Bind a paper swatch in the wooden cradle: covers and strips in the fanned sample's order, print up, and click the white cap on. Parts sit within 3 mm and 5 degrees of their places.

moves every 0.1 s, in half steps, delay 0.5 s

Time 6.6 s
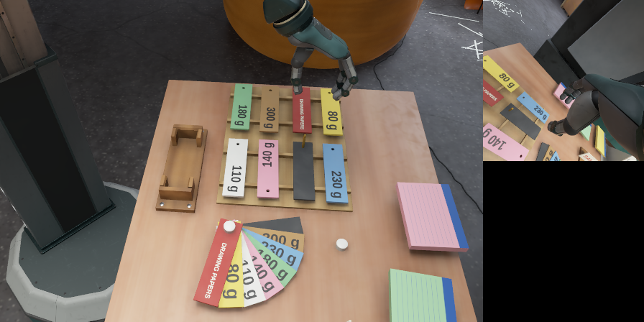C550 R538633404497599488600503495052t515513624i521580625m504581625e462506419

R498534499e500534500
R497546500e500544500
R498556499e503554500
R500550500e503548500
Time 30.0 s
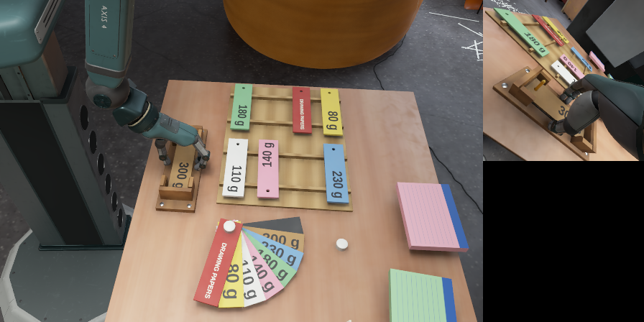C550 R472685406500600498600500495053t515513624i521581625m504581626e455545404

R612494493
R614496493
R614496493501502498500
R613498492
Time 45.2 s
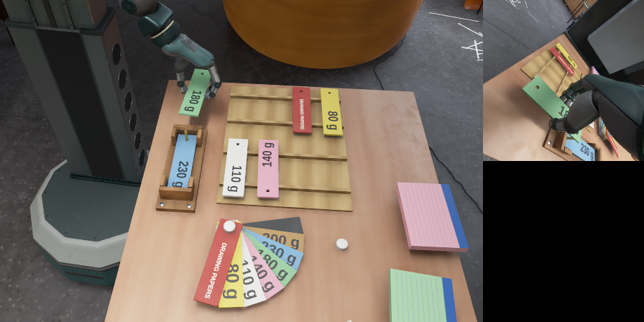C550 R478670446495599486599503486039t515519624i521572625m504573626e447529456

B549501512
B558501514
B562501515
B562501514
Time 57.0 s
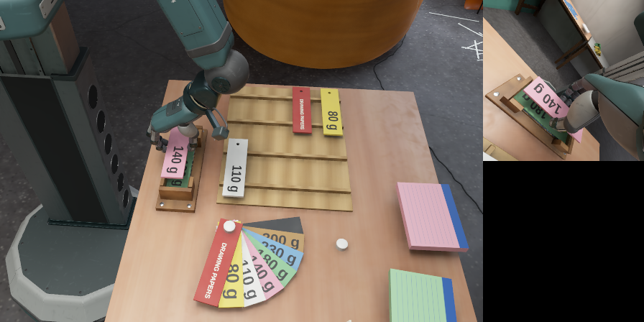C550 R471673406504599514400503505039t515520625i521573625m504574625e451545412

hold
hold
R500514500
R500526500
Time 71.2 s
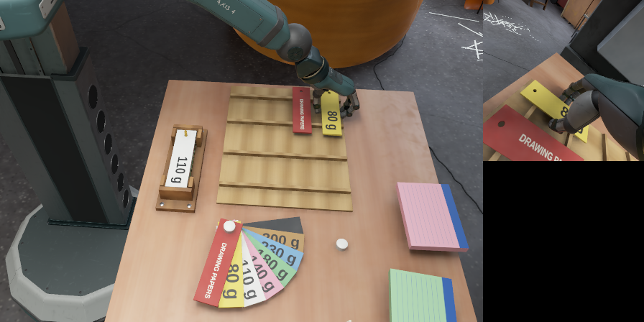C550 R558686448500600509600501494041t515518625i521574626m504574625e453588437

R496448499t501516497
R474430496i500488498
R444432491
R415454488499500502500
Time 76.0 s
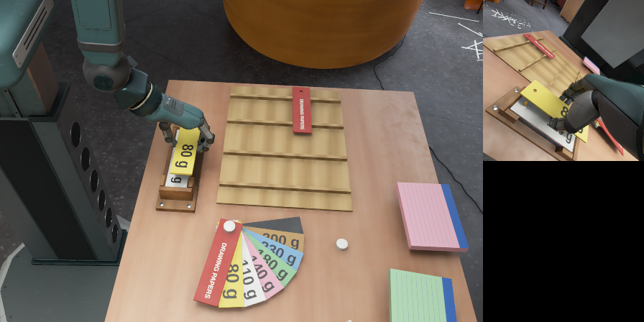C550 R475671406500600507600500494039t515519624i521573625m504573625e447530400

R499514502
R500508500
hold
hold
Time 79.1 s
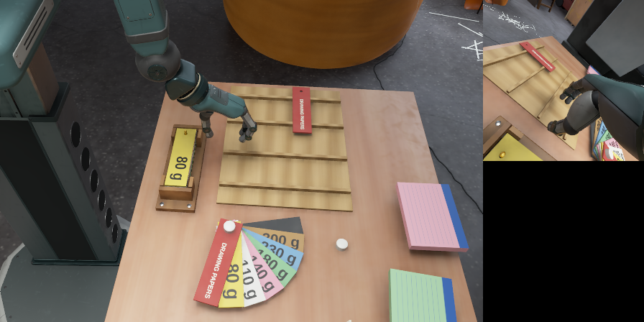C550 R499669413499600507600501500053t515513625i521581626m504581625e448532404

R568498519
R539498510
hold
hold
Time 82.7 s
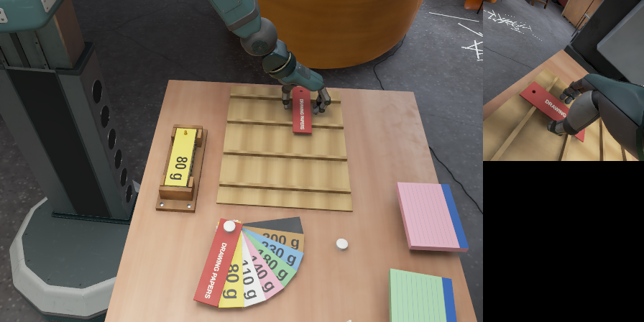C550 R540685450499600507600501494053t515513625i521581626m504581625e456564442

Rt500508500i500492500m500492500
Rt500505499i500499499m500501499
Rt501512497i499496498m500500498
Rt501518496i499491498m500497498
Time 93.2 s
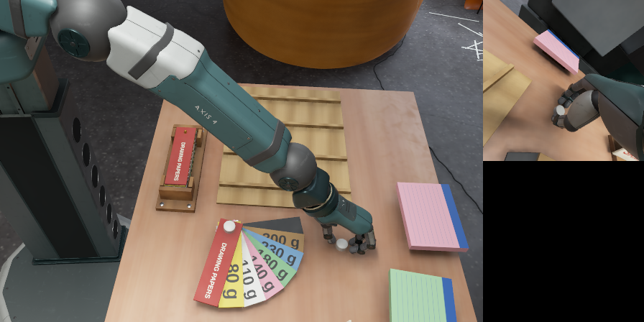C550 R552688359500600500597500477023t516529623i521566624m504568625e454584379

Rt501513496i499492497m501496498
R500494500i499492497m501495498
R500474500t501510497i499493498
R499446502t500508498i500495499m500496499
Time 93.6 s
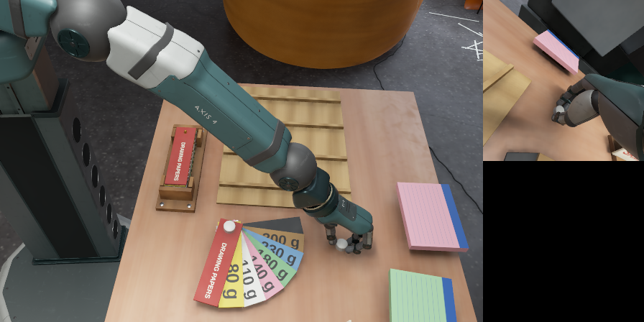C550 R552688359500600500597500477016t515531625i521562626m504561626e454584379

R488422508500500500500t500509498i500494499
R474412518500498500500
R449434538500496500500
R428466556502494501500t501511497i499493498m500495498
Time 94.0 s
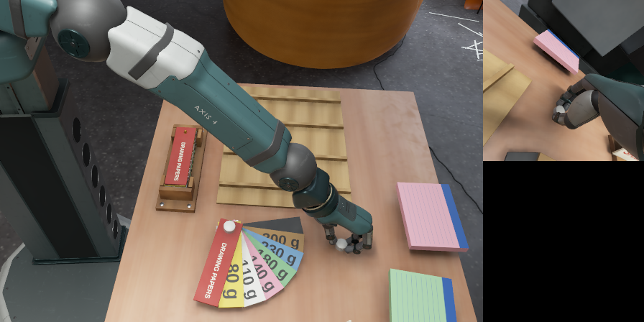C550 R552688359500600500597500477014t516531624i521560625m504561625e454584379

R414488566500492503500t501512496i499492497
R410496568500492503500t501513496
R410500568500490503500
R410500568500490500500
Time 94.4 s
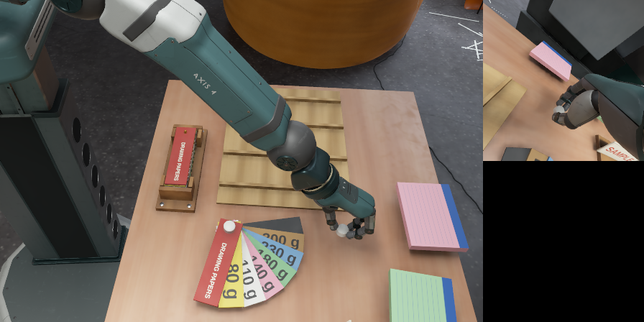C550 R550674360501600500597499477014t515531624i521560626m504560626e455564379

R412500569500490500500
R410502571502490501500
R413500570500488503500
R412500569500488503500
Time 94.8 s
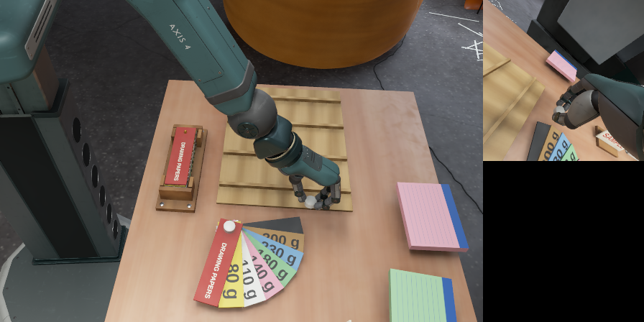C550 R534670372501600500598499482014t515531624i521560625m504560626e454546383

R412500569500486500500
R412500569500486500500
R413500570502484501500
R413500570502484501500
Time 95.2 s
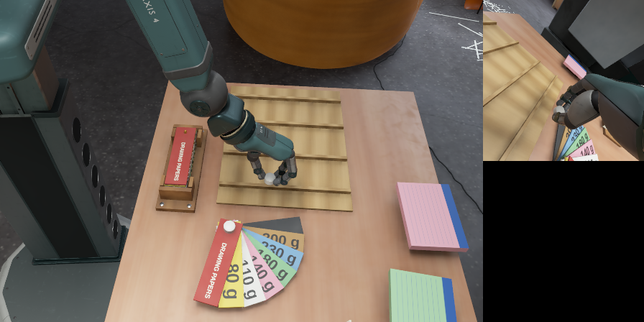C550 R516670386501600500599499489014t515531624i521560625m504560626e452536390

R412502569502482501500
R414500566502482501500
R430500556502484501500
R447500544502488501500
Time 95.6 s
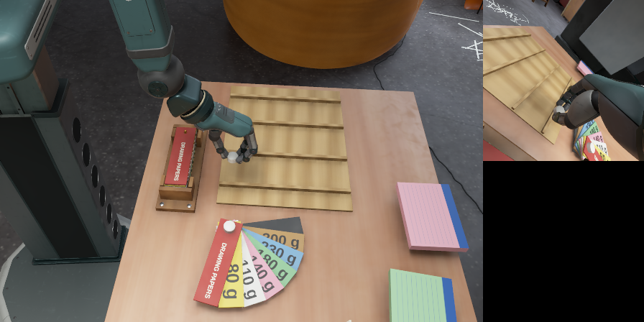C550 R497669400501600499600499499014t515531624i521560625m504560626e450531397

R471500525t501510497i500494498
R488500511500496500500t501508498i500495498m501496498
hold
hold
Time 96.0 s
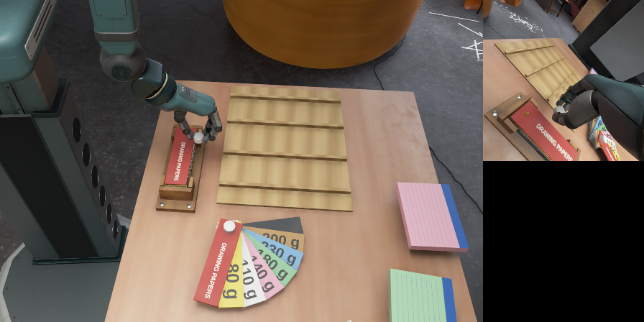C550 R480669413501600500599499510014t515531624i521560625m504560626e449529406

R502500501t500509498
hold
hold
hold
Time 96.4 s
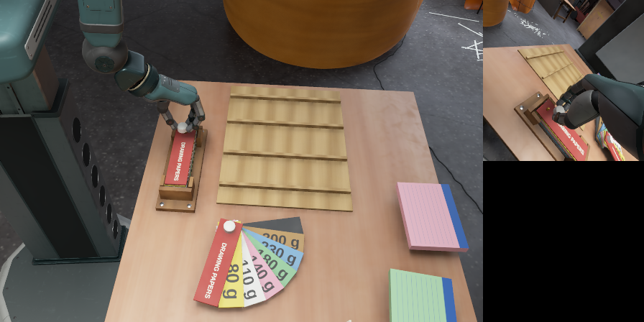C550 R472669419501600500599500516014t515531624i521560625m504560626e448529411

hold
R501508514502498501500
R502518525502494501500
R503522521
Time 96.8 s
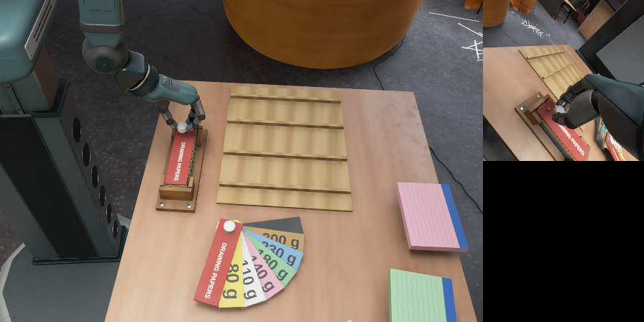C550 R472670419501600500599500517014t516531624i521560625m504560625e448529411

R501520508
R502516501
R497514500
R499508502
hold
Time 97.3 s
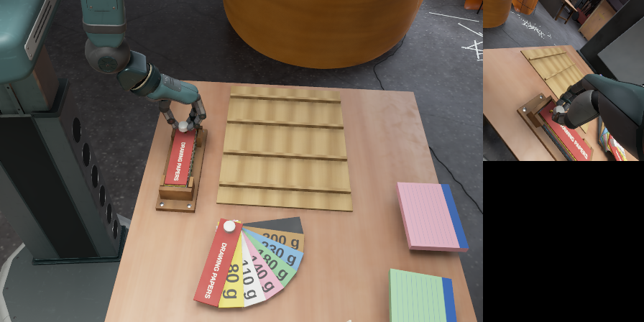C550 R473671421500600500598500518014t516531624i521560625m504560625e448530413

hold
Rt501507498i499496499m500497499
Rt500502500i500499500m500499500
Rt500499500i500501500m500501500
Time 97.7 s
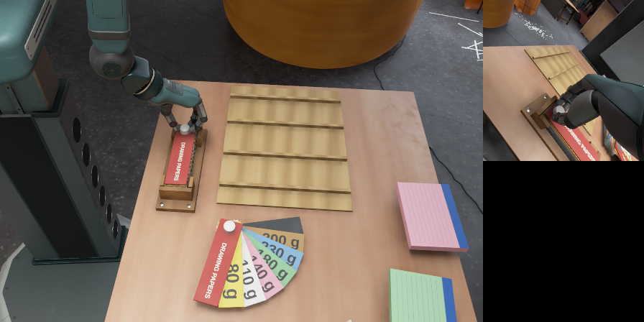C550 R473675422500600500598500519014t516531624i521560625m504560625e450534414

Rt500497500i500503500m500503500
Rt500495500i500505500m500505500
Rt500494500i500507500m500507500
Rt500497500i500505500
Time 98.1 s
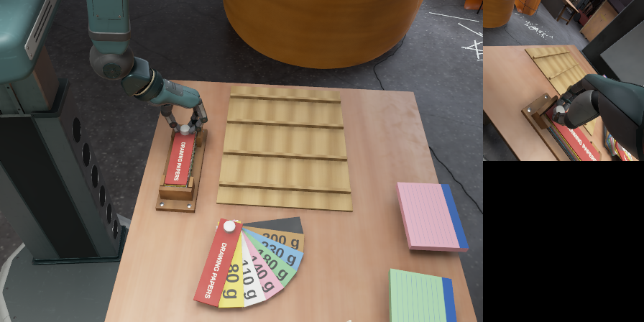C550 R473675422500600500598500519015t515531624i521560625m504561626e450534414

Ri500502500m500502500
R501498498t500501500
R503484500
R508472499
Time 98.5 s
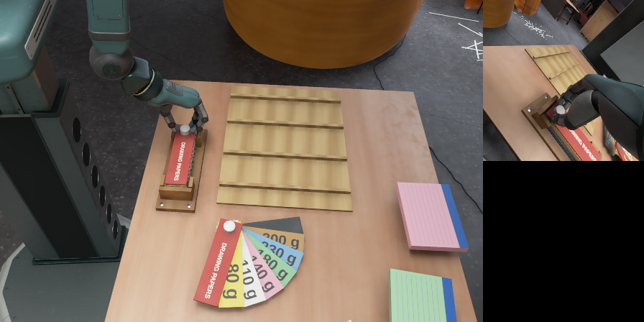C550 R473675423500600500598500519022t515527625i521564625m504565626e450535414

R518476500
R527490499500500500500
R527502499
R521506500500502500500
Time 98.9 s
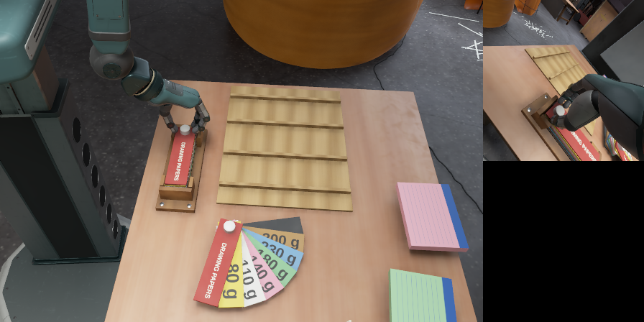C550 R473675422500600500598500519028t515525624i521568625m504568626e450534414

R508506499
hold
hold
hold
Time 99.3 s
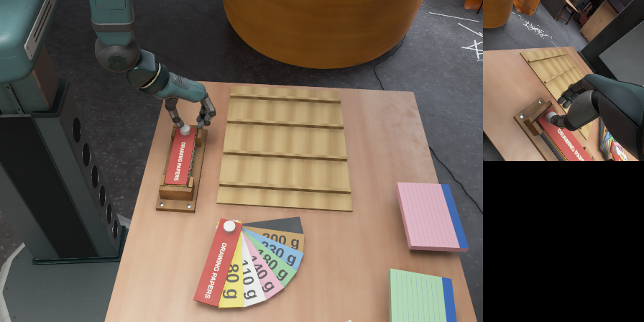C550 R477671423500600500598500519027t515525625i521568625m504568626e448530413

R500504500
R500508500
R500510500
R500514500
R500518500
R498522499
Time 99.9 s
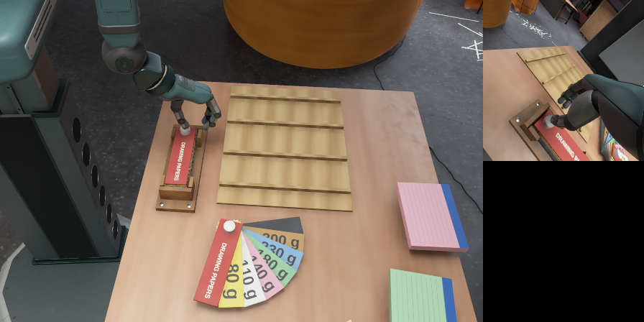C550 R479672422500600500598500518027t515526625i521568625m504568626e449531413

R500524497
R500526497
R503502500500500500500
R501500498
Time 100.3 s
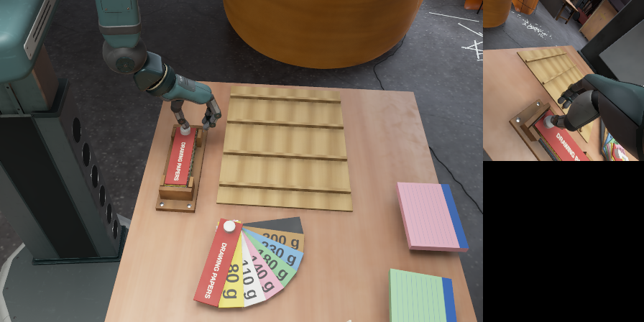C550 R479672423499600500598500518027t515526624i521568625m504568626e449532413

R501502498
hold
hold
hold
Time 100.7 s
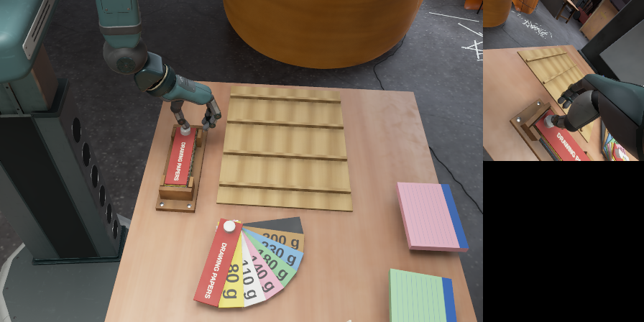C550 R479673423498600500598501518026t515527624i521568625m504568626e449532413

R498474499500500497500t500494501i500504500m500504500
R498442499t500479500i500516500m500516500
R498418499t500481500i500517500m500517500
R498412499t500487499m500513499
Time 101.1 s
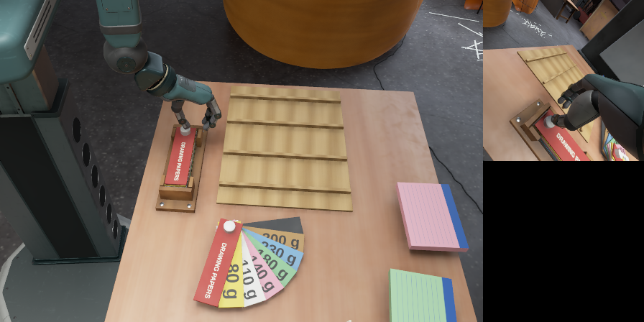C550 R479673423499600500598501518026t515527624i521568625m504568626e449532413

R500418500
R500432500
R500460500
hold
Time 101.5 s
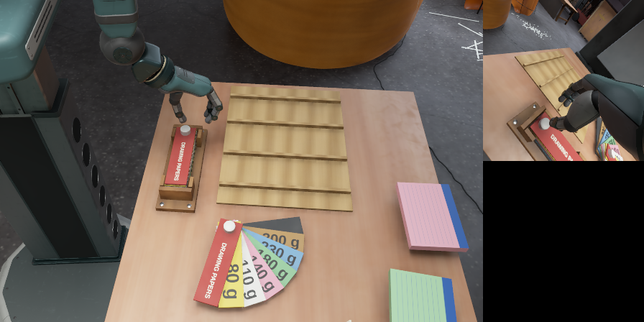C550 R479665422500600500598500518046t515516625i521577626m504577626e446527412

hold
hold
hold
hold
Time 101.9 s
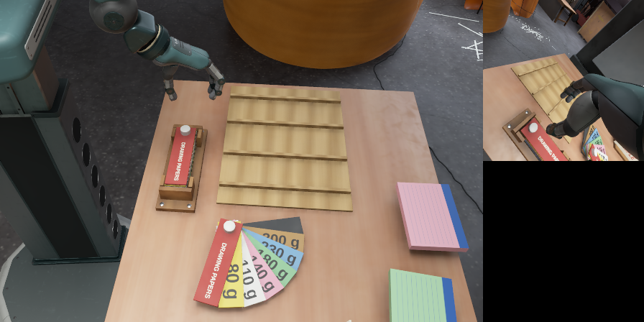C550 R479650422500600500598500518062t515508624i521585625m504586625e436512411

hold
hold
hold
hold
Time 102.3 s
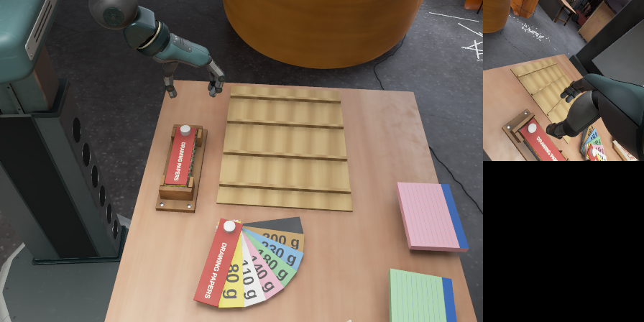C550 R479649422500600500598500518063t515508624i521585625m504586625e435510410

hold
hold
hold
hold
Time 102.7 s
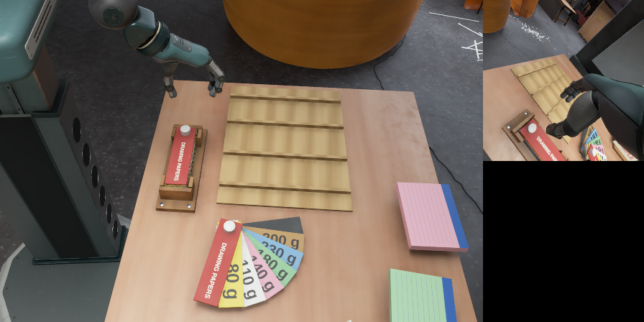C550 R479649422500600500598500518063t515508624i521585625m504586625e435510410

hold
hold
hold
hold
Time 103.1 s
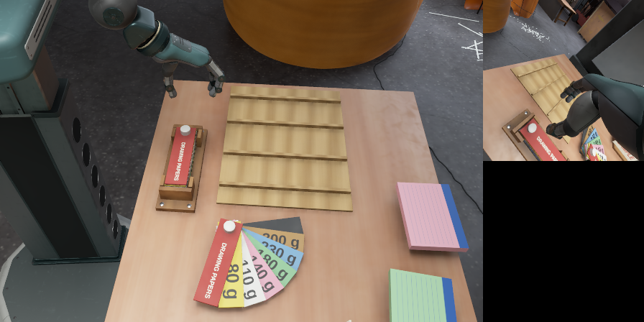C550 R479649422500600500598500518063t515508624i521585625m504586625e435510410

done
